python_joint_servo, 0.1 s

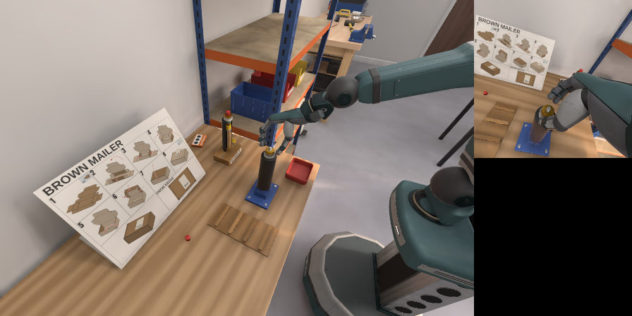R joints -7 3 110 24 37, 597 99 1018, 15 38 -91, 93 -36 0, 41, tips 15 19 124, 24 75 126, 6 75 125. Torso joints 486. Base. Camera 526 598 1440, 24 -68 -70, -93 -36 3
arm.servo_j([-0.123, 0.059, 1.913, 0.415, 0.637])
arm.gripper.move(0.041)
arm.move_thumb(0.015, 0.019, 0.124)
arm.move_index(0.024, 0.075, 0.126)
arm.move_middle(0.006, 0.075, 0.125)
torso.move(0.486)
base.move(0.000, 0.000, 0.000)

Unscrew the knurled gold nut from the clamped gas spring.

arm.servo_j([-0.121, 0.068, 1.935, 0.384, 0.636])
arm.move_thumb(0.015, 0.019, 0.125)
